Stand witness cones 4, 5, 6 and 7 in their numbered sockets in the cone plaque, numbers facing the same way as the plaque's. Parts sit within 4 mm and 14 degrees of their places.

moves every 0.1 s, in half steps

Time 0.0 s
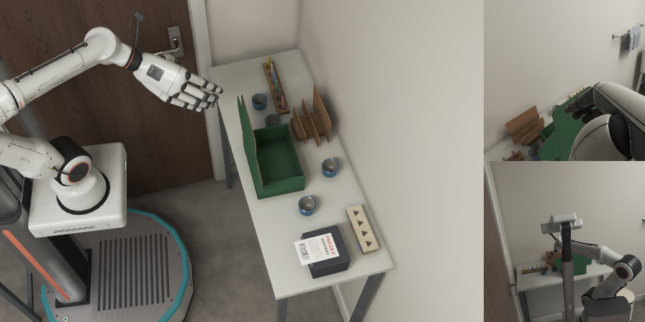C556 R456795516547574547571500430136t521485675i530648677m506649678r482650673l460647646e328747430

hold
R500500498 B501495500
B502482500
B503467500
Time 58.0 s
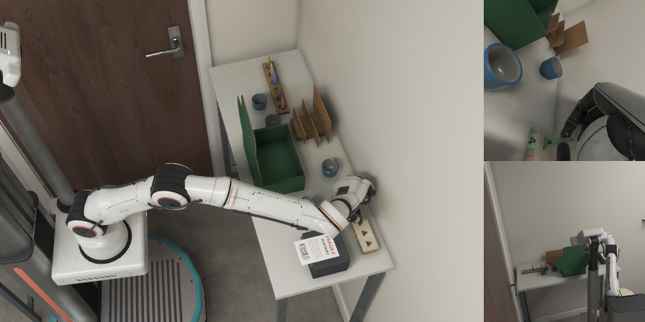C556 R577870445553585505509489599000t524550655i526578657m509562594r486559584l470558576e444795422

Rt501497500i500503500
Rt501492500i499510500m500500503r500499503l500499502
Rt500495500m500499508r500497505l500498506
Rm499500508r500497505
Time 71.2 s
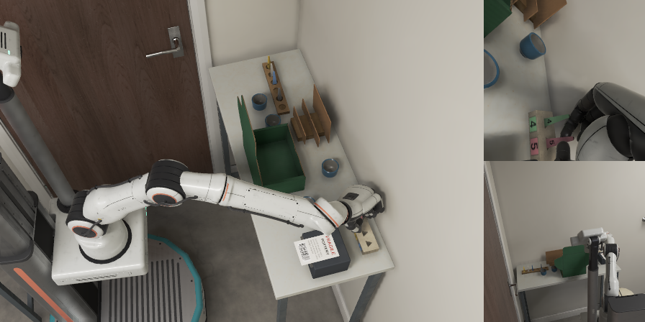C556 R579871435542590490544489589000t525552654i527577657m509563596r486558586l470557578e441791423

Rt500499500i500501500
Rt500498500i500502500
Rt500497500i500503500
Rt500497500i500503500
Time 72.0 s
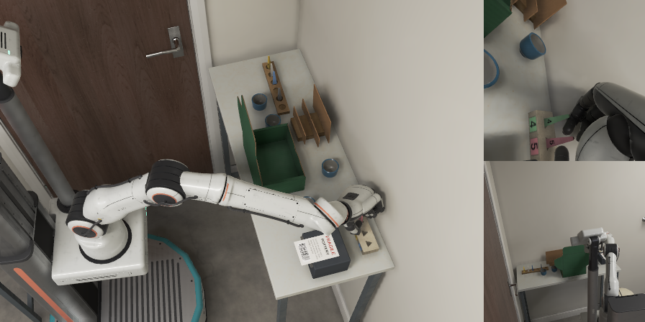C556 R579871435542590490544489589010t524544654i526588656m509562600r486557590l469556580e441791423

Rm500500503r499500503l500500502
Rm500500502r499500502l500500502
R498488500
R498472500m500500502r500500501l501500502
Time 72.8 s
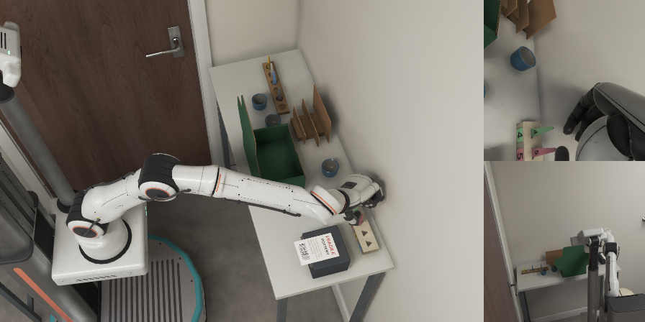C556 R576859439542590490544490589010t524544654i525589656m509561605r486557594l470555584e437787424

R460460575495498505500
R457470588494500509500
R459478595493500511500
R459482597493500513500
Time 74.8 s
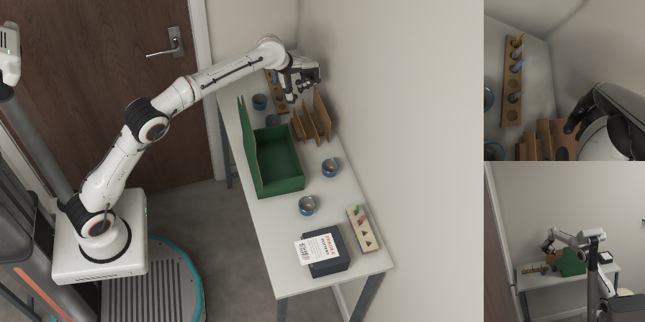C556 R535850541521594471551514585010t524544654i525589656m509561605r486557594l470555584e424784468

R461502595504502491500
R462502594507502489500
R463506596509500490500
R463508596509500490500
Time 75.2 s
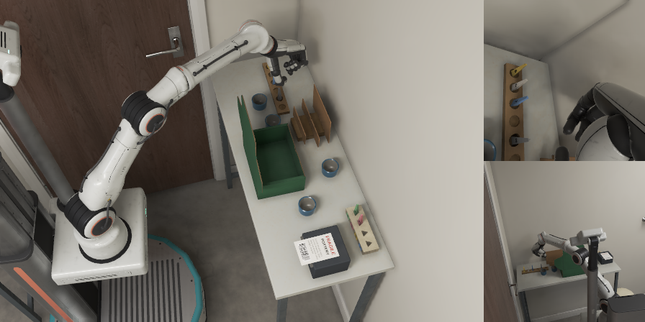C556 R526851565527593475554507584010t524544654i525589656m509561605r486557594l470555584e421787476

R464508594509500488500
R464510594509498488500
R464510594509496488500
R464516594510496486500
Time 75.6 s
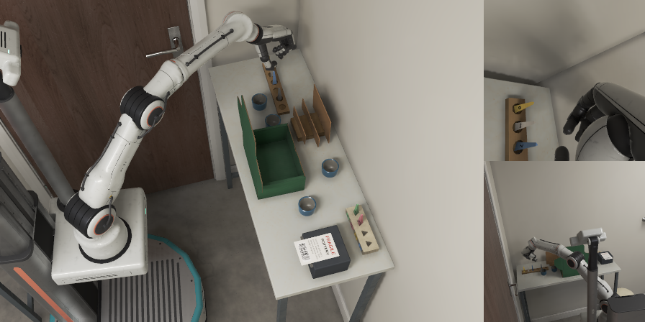C556 R519854586534592481553498585010t524544654i525589656m509561605r486557594l470555584e418793485

R466520586510498486500
R471526573509498490500
R478530554506496493500
R488528532505496495500
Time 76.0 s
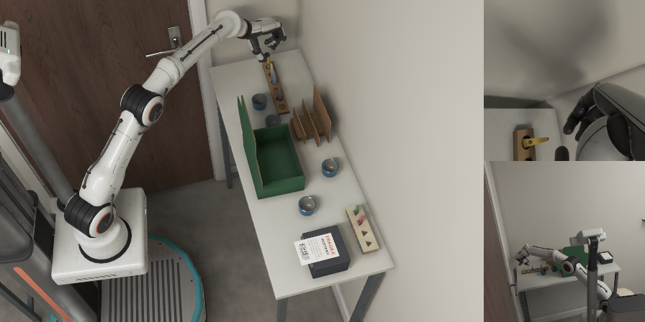C556 R513860601540590486552491585010t524544654i525589656m509561605r486557594l470555584e416799493

R493520513
R498508501
hold
hold
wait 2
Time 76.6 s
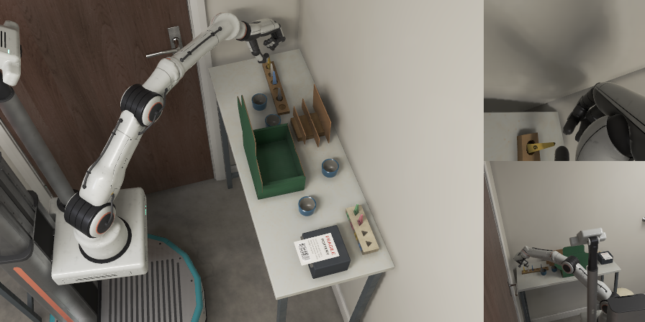C556 R513862603541590487551489585010t524544654i525589656m509561605r486557594l470555584e416800494

hold
R500496494
hold
hold
hold
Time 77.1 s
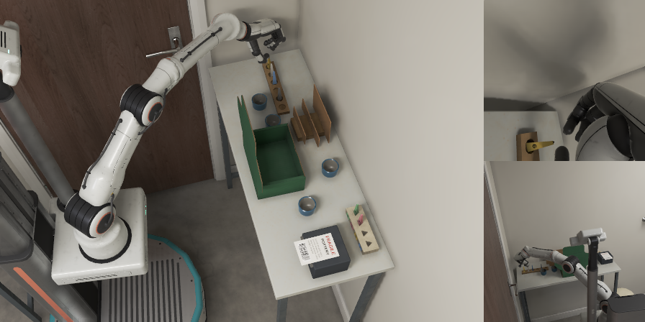C556 R513862602541590487551489585010t524544654i525589656m509561605r486557594l470555584e416799493

R497510497
R495522497
R496532499
R496530499
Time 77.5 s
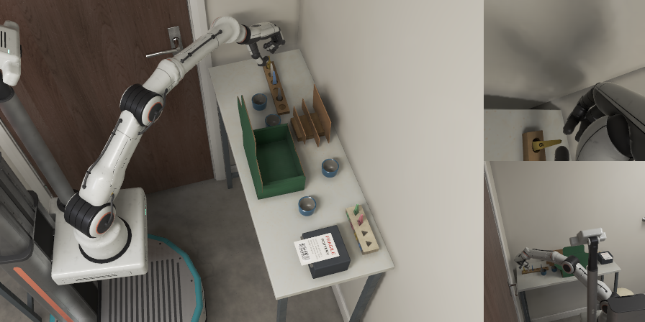C556 R513866602541590487551489585010t524544654i525589656m509561605r486557594l470555584e416800493

R497528497
R499520498
R499510498
hold
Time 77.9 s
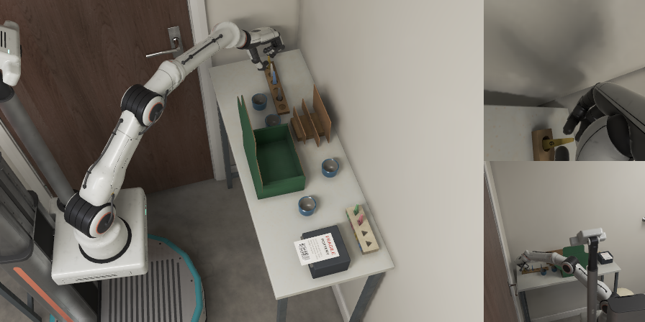C556 R513872602541590487551489585010t524544654i525589656m509561605r486557594l470555584e416800494

hold
R499496496
Rt500503500i500498500
Rt500505500i500495500
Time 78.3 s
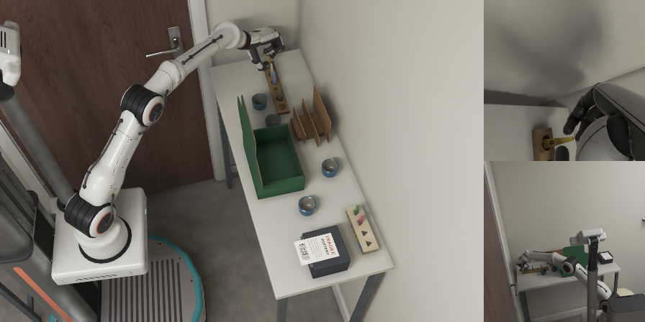C556 R513872602541590487551489585008t524545654i525588656m509561605r486557594l470555584e416800494

hold
Rt500503500i500495500
Rt500502500i500495500
Rt500502500i500495500
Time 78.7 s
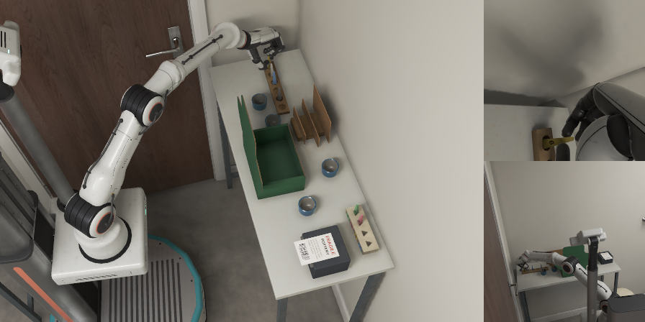C556 R513872602541590487551489585001t524549655i526582657m509561605r486557594l470555584e416800494

Rt500503500i500495500
Rt500504500i500495500
Rt500504500i501495500
Rt500500499i500499499
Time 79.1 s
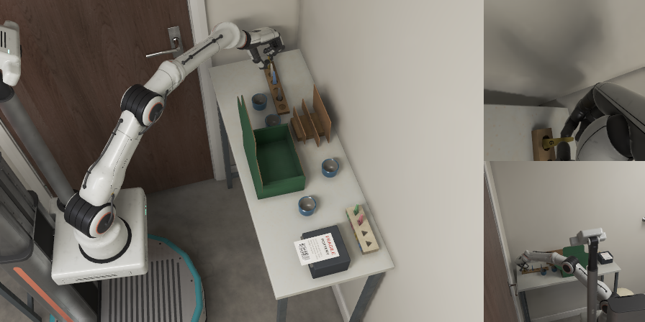C556 R513872602541590487551489585000t524552655i526578658m509561605r486557594l470555584e416800494

Rt501501499i501498498m500500498r500500498l500500498
Rm500500496r500500496l501501497
R499494498t500503499i500497499m500499495r500500496l501501496
R499478498m500500495r500500496l501501497
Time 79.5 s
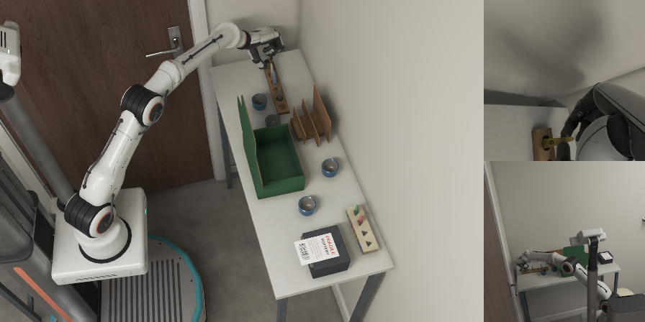C556 R513871602541590487551489585000t524552654i526578657m509561601r486557590l470556581e416800494

R499462498r500501497l500501497
R499456498m500501497r500501497
R499464498r500501498
R499478498
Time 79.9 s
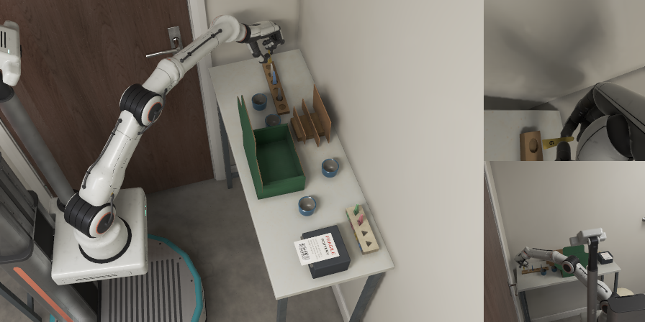C556 R513864602541590487551489585000t524552654i526578657m509562598r486558587l469557578e416799493

R499490498498502500500
hold
hold
R506492493499494496500
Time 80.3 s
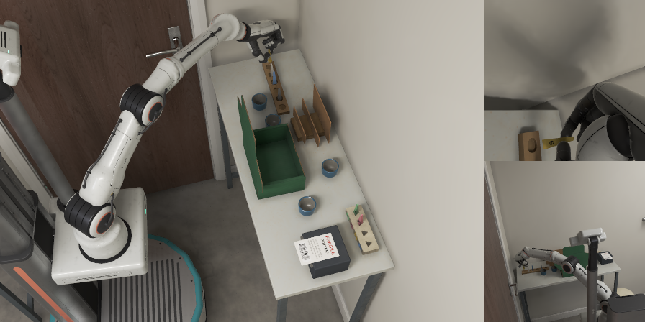C556 R513863602542590486551490585000t524552654i526578657m509562597r486558587l469557578e416800494

R518484486498488491500
R535472470495486488500
R545464452493484488500
R549462430491490494500
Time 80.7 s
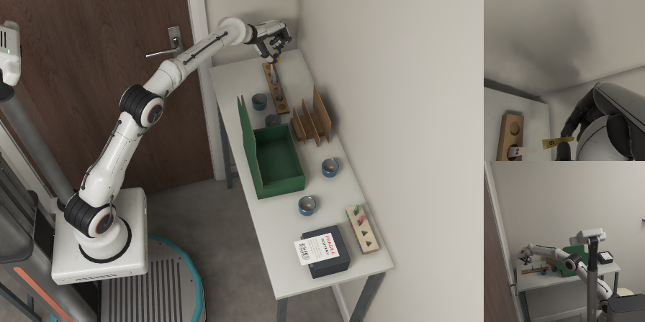C556 R522857594550585487541490591000t524552654i526578657m509562597r486558587l469557578e417795489

R543468410489498501500
R538474400490506508500
R532476399489510512500
R528478398488512514500
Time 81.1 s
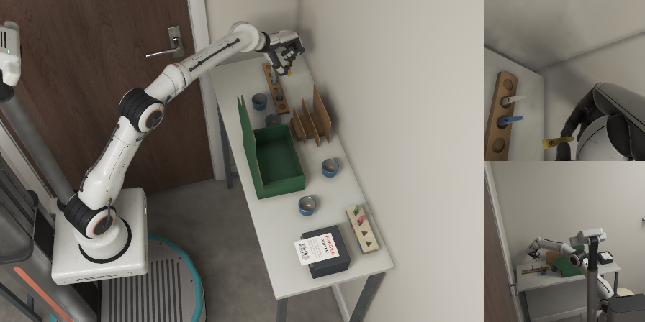C556 R530852573545587478544499590000t524552654i526578657m509562597r486558587l469557578e419789480

R524478397490512516500
R523480394490514516500
R525484393490514516500
R525488395492512515500
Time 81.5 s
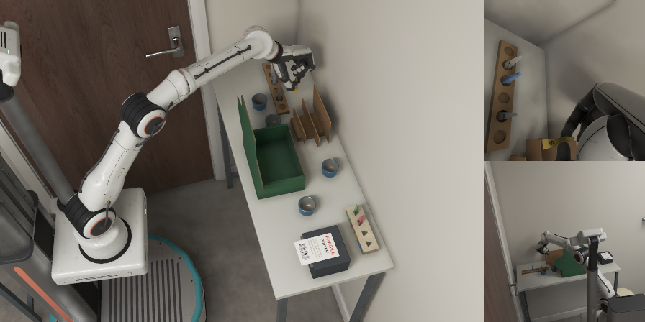C556 R536849550533589469552510585000t524552654i526578657m509562597r486558587l469557578e421785473

R526490391493510513500
R525494393495508511500
R527498393498508510500
R527502393498506508500
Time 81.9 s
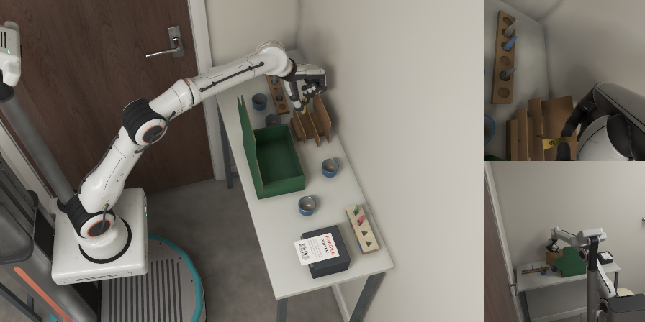C556 R540848530526590466555515582000t524552654i526578657m509562597r486558587l469557578e423782465

R529502392501504504500
R529502394501504502500
R527502391501504502500
R527504393501504502500
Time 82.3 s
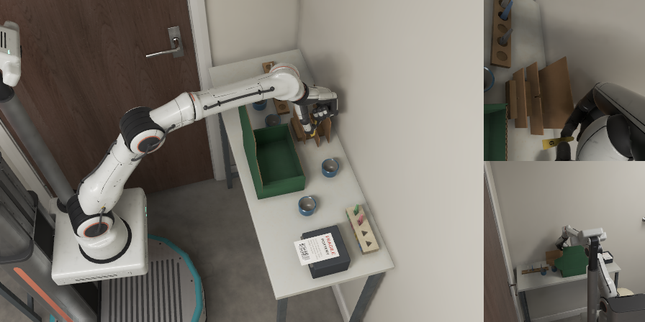C556 R548850504522592466557516581000t524552654i526578657m509562597r486558587l469557578e424779455

R529504392502504500500
R527504393502504499500
R527504393502504499500
R527504393504504499500
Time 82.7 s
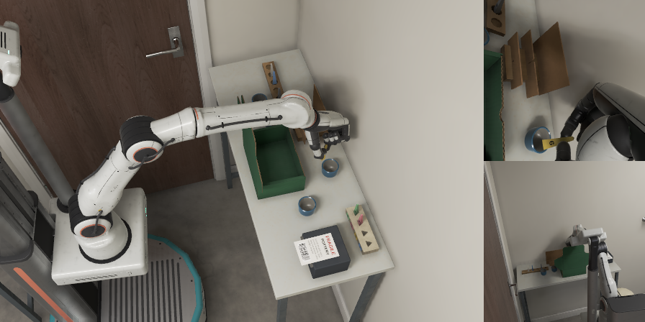C556 R554851481522592468559514580000t524552654i526578657m509562597r486558587l469557578e425777447

R529506392505504497500
R527506393503504497500
R527506393503504497500
R529506394503504495500
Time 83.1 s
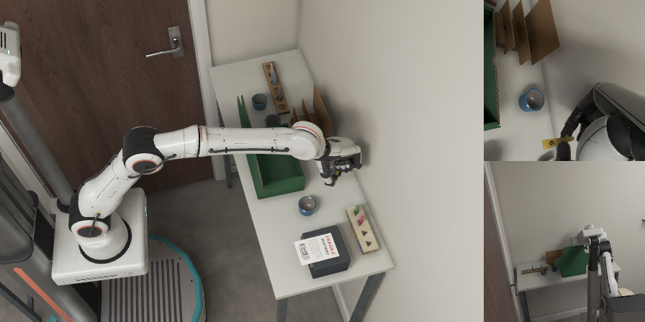C556 R561853459523593471561510578000t524552654i526578657m509562597r486558587l469557578e427777439

R529508394504502493500
R531508394506502493500
R534510397506500491500
R539516405507496487500
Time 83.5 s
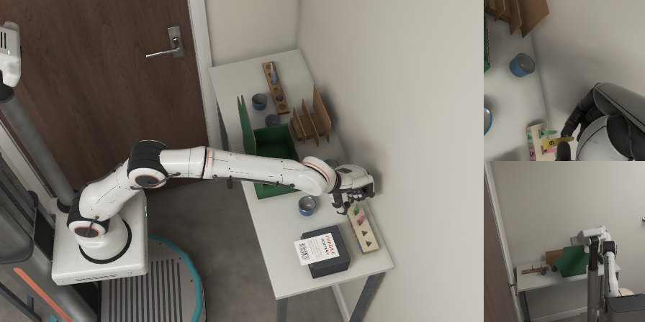C556 R569855436528592475562503579000t524552654i526578657m509562597r486558587l469557578e431780430

R544522414510494486500
R546530441510490484500
R541534467510486484500
R530534487509488488500
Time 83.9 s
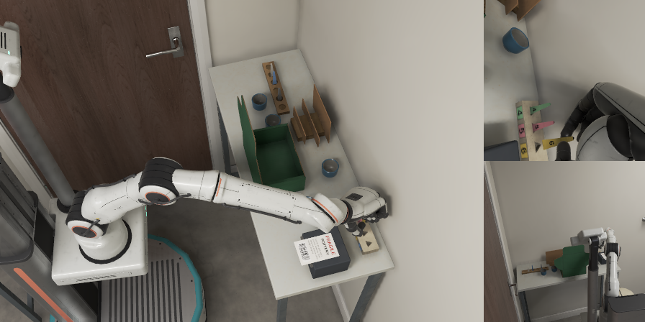C556 R579862426539591485554491583000t524552654i526578657m509562597r486558587l469557578e438787422

R518530494506492491500
R506518501
R500504502
hold
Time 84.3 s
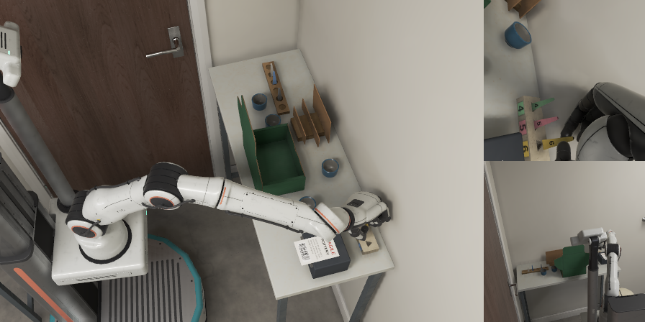C556 R581865426542590488552487585000t524552654i526578657m509562597r486558587l469557578e440790420

hold
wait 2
R498498501
R497500503
hold
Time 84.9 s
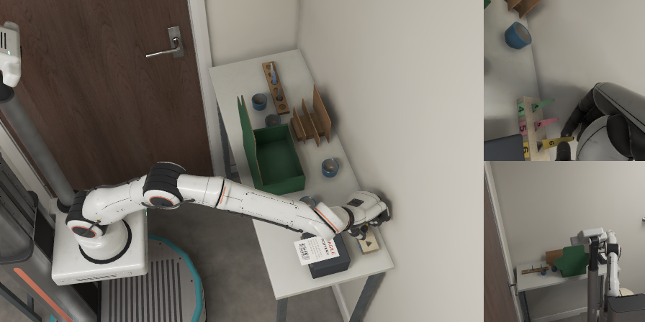C556 R581865426542590488552487584000t524552654i526578657m509562597r486558587l469557578e440790420

R498498501
hold
hold
R498506500502498500500t501502499
R498514500
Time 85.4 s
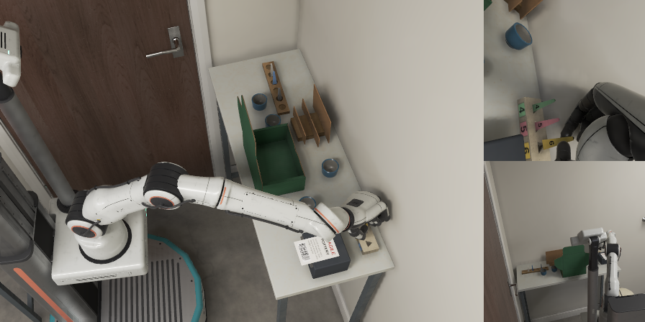C556 R581867426542590489551487585000t524552654i526578657m509562597r486558587l469557578e440791420

R498518500
R498514500
R498512500
R498510500
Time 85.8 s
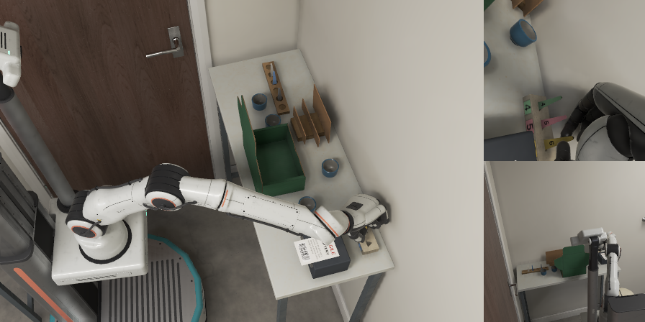C556 R581870426542590489551487585000t525552654i526578657m509562597r486558587l469557578e441792420

R498506501
hold
hold
R498498500
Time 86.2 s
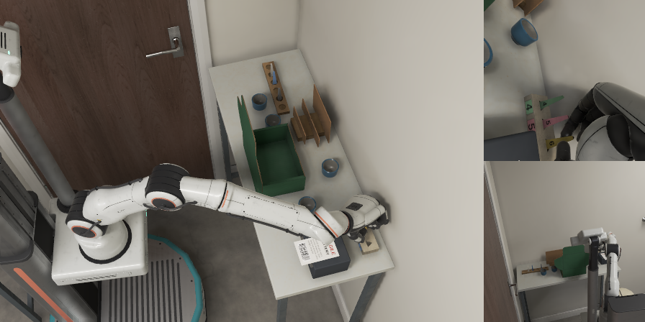C556 R581871426542590489551487585000t525552654i526578657m509562597r486558587l469557578e441792420

Ri500498499
Rt500501500i500499500
Rt500499500i500501500
Rt500498500
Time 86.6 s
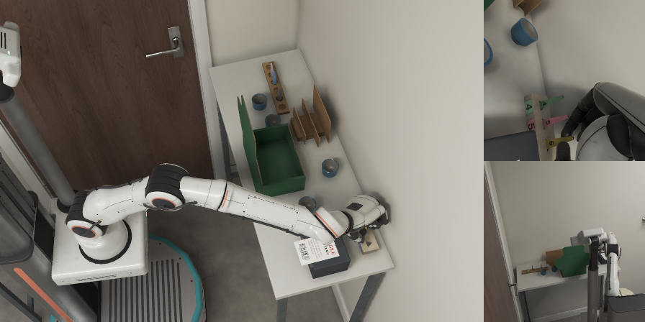C556 R581871426542590489551487585000t524551654i526579657m509562597r486558587l469557578e441792420

Rt500498500i500502500
Rt500497500i499503500
Rt500495500i499507500m500500501r500500501l500500501
Rt500493500i499509499m500500503r500500503l500500502
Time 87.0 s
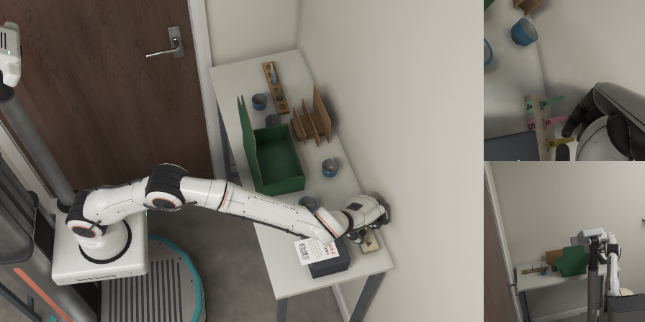C556 R581871426542590489551487585005t524547654i525584657m509562598r486558587l469557579e441792420

Rt500496500m500499505
Rm500499505r500500503l500500502
Rm499500503r500500503l500500502
Rm499501503r500500503l500500502
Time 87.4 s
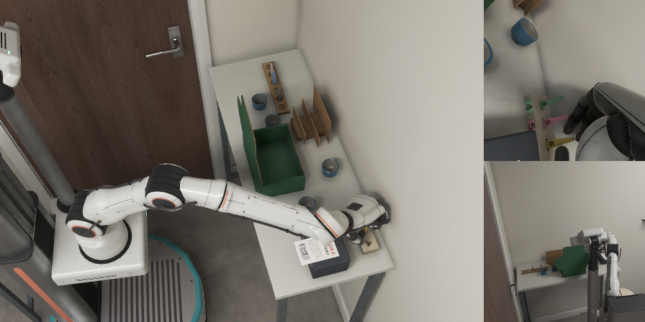C556 R581871426542590489551487585010t524544654i525589656m509561603r486558591l469557581e441792420

R498496500r500500503l501500502
R498480500r500499502l501499502
R496462501m500500501
R490450506500502500500
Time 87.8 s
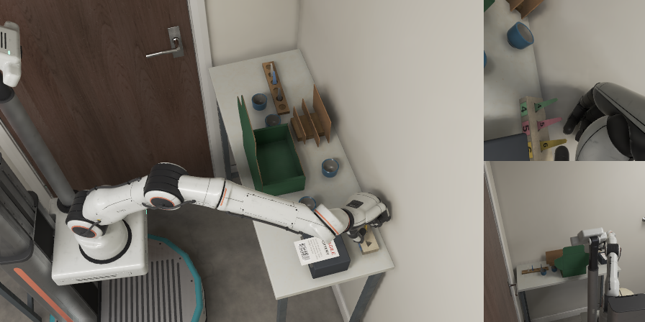C556 R581866426542590489552487585010t524544654i525590656m509562605r486557594l470556584e441791420

R485448517l500499501
R475454541499504506500
R466460568496508509500
R461468587493508513500
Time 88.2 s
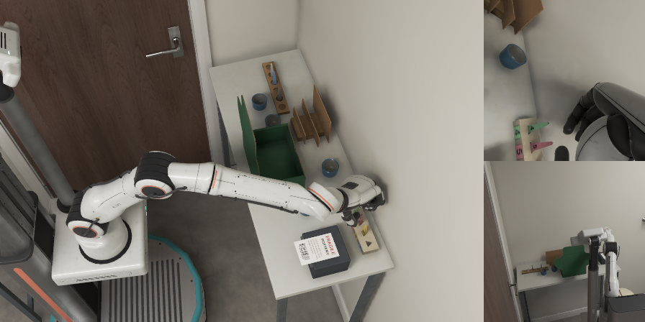C556 R575857437537592485556490583010t524544654i525590656m509561605r486557594l469555584e435784425

R459476595492506515500
R461482597492506515500
R463486598492508515500
R463486598493508513500
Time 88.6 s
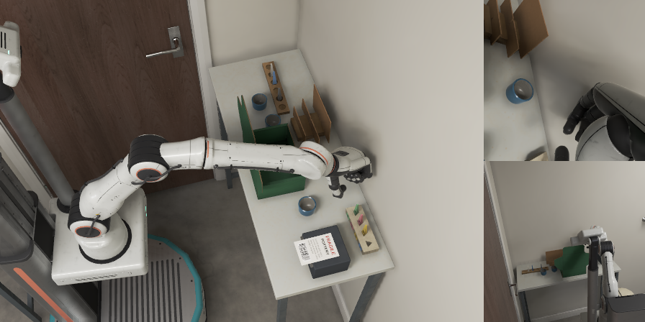C556 R566854458527594478561501580010t524544654i525590656m509561605r486557594l469555584e430780434

R462486600491508512500
R460486599491510512500
R460488599493510511500
R459490597494510507500
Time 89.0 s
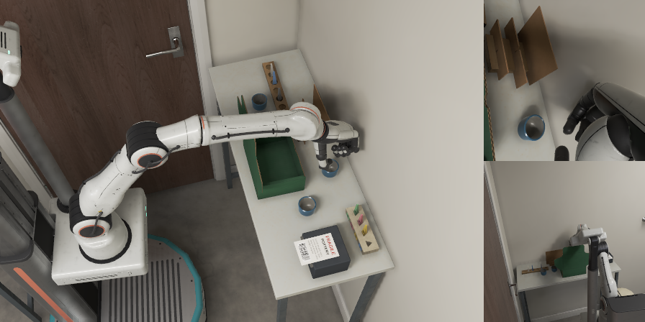C556 R558852479517594471566511575010t524544654i525590656m509561605r486557594l469555584e428779444

R459492597495512505500
R457494596495512505500
R459494597495512505500
R459494597495514503500
